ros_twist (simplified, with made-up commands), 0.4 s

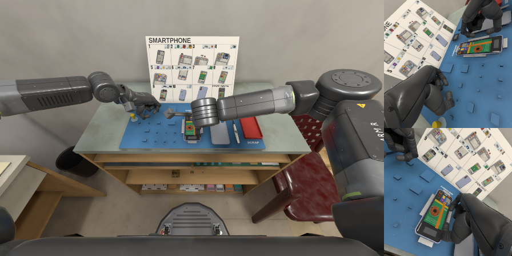R 443 -22 42, 2 0 -100, 100 -3 2, 19, tips 17 23 107, 17 72 108, 7 43 72, -10 41 62, -21 39 57. L 494 179 53, 1 0 -100, -71 71 -1, 6, tips 18 -32 106, 18 -63 108, 6 -43 74, -10 -40 66, -22 -39 60. Base. Head 0 50. Camera 89 2 493, 61 0 -79, 0 -100 0

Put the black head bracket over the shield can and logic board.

right_twist: {linear: {x: 0.210, y: -0.099, z: 0.001}, angular: {x: -0.01, y: 0.00, z: 0.00}}
right_gripper: {position: 0.024}
right_thumb: {thumb_x: 0.000, thumb_y: 0.000, thumb_z: 0.000}
right_index: {index_x: 0.000, index_y: 0.000, index_z: 0.000}
right_middle: {middle_x: 0.000, middle_y: 0.000, middle_z: 0.000}
right_ring: {ring_x: 0.000, ring_y: 0.000, ring_z: 0.007}
right_little: {little_x: -0.001, little_y: 0.001, little_z: 0.002}
left_twist: {linear: {x: 0.001, y: -0.001, z: 0.000}, angular: {x: 0.00, y: 0.00, z: 0.00}}
left_gripper: {position: 0.006}
left_thumb: {thumb_x: 0.000, thumb_y: 0.000, thumb_z: 0.000}
left_index: {index_x: 0.000, index_y: 0.000, index_z: 0.000}
left_middle: {middle_x: 0.000, middle_y: 0.000, middle_z: 0.000}
left_ring: {ring_x: 0.000, ring_y: 0.000, ring_z: 0.000}
left_little: {little_x: 0.000, little_y: 0.000, little_z: 0.000}
cmd_vel: {linear: {x: 0.000, y: 0.000}, angular: {z: 0.000}}
head: {pan: 0.00, tilt: 0.00}
